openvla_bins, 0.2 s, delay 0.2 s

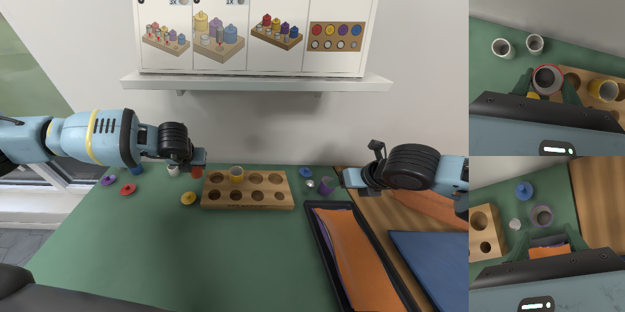R 349 94 503, 2 35 94, 100 2 -3, 66. L -143 36 568, 1 35 94, 100 2 -2, 53. Base. Head 8 42. Camera 506, 0 -74 -67

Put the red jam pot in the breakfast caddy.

128 128 128 128 128 128 154 145 130 129 128 128 128 107 128 128 128 128 128
